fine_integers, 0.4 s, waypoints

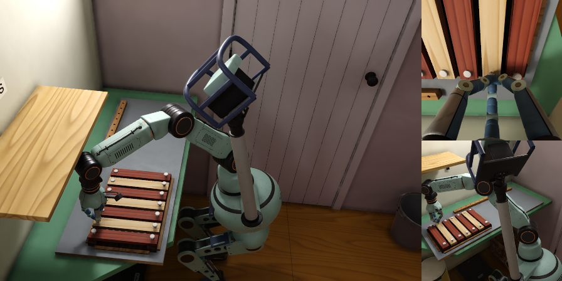R 484 325 85, 0 -1 -100, 58 82 -1, 0, tips 0 -5 147, 6 4 147, -5 4 147. Base. Camera 182 1256 1262, -7 -76 -65, -100 3 6
48391,32508,8470,-9510,-29921,93,0,0,-519,14666,610,416,14664,-523,427,14719,0,0,0

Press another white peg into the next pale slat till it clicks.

48379,32615,5758,-9516,-29917,45,787,0,968,13874,-1068,-615,13464,1184,-700,13508,17,2,0
